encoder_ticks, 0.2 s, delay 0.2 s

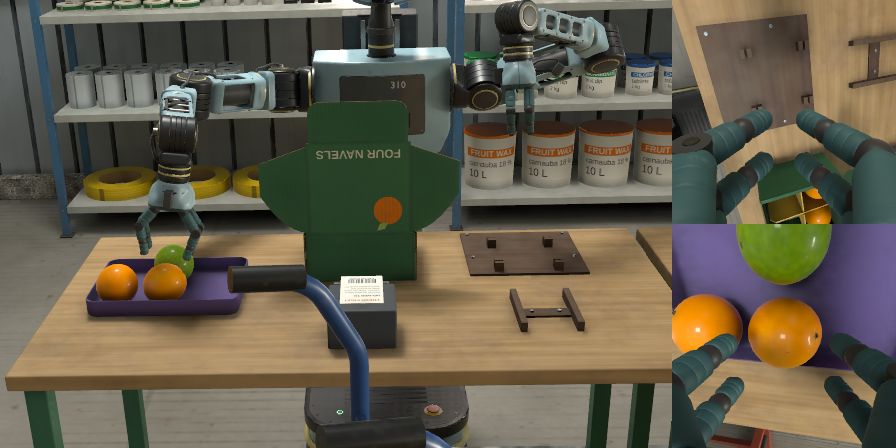R joints 103 47 -105 59 90 -86 -79, 603 -422 116, 10 -16 -98, 0 99 -16, 65, tips 19 -41 131, 19 40 131, -19 40 131, -19 -40 131. L joints 151 71 -115 125 -68 100 43, 375 275 271, 24 4 -97, 96 -15 23, 16, tips 19 16 131, 19 -16 131, -19 -16 131, -19 16 131. Torso joints 603. Base. Camera 2220 -49 792, -93 -3 -36, -2 100 -3
3218,2579,854,2715,3075,1073,1146,65,19,-41,131,19,40,131,-19,40,131,-19,-40,131,3764,2861,744,3472,1271,3185,2541,16,19,16,131,19,-16,131,-19,-16,131,-19,16,131,603,0,0,2048

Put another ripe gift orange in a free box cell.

3181,2574,854,2701,3070,1107,1144,73,19,-45,131,19,45,131,-19,45,131,-19,-45,131,3763,2860,744,3471,1271,3185,2541,16,19,16,131,19,-16,131,-19,-16,131,-19,17,131,603,0,0,2048
